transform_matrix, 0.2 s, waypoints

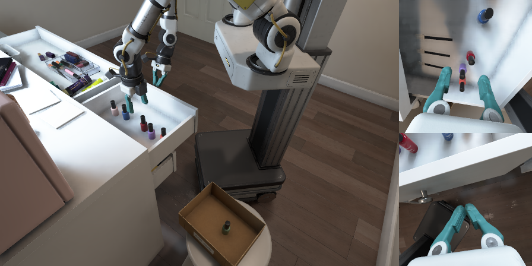R 411 -83 682, 30 30 -91, 71 -71 0, 0. L 476 144 748, -1 0 -100, -71 -71 1, 49. Camera 376 801 1252, -13 -70 -71, -99 14 4
right matrix: 0.642 0.707 0.298 0.411 0.640 -0.707 0.299 -0.083 0.422 -0.001 -0.906 0.682; gripper: 0.000
left matrix: 0.708 -0.706 -0.007 0.476 -0.706 -0.708 -0.001 0.144 -0.004 0.006 -1.000 0.748; gripper: 0.049

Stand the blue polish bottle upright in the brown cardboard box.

right matrix: 0.641 0.707 0.298 0.411 0.640 -0.707 0.300 -0.083 0.423 -0.002 -0.906 0.682
left matrix: 0.707 -0.707 0.000 0.511 -0.707 -0.707 -0.005 0.099 0.003 0.004 -1.000 0.742
